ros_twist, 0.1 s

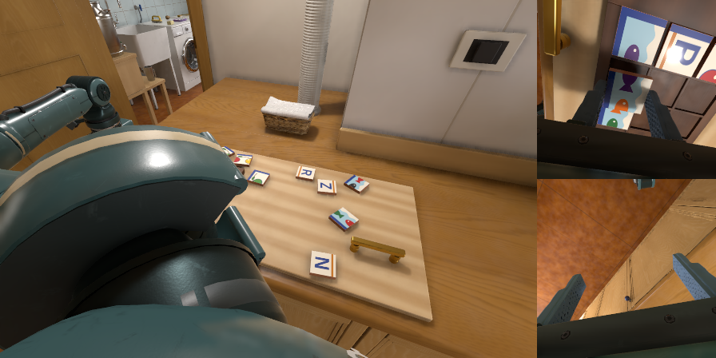R 291 -287 1223, 0 0 -100, 0 100 0, 110. L -7 700 968, 0 0 -100, 75 66 0, 49. Base. Head 60 41. Camera 72 73 1368, 38 65 -66, 86 -50 0

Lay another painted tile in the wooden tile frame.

right_twist: {linear: {x: 0.000, y: 0.000, z: 0.000}, angular: {x: 0.00, y: 0.00, z: 0.00}}
right_gripper: {position: 0.110}
left_twist: {linear: {x: -0.005, y: 0.005, z: -0.003}, angular: {x: 0.00, y: 0.00, z: 0.00}}
left_gripper: {position: 0.042}
cmd_vel: {linear: {x: 0.000, y: 0.000}, angular: {z: 0.00}}
head: {pan: 0.00, tilt: 0.00}
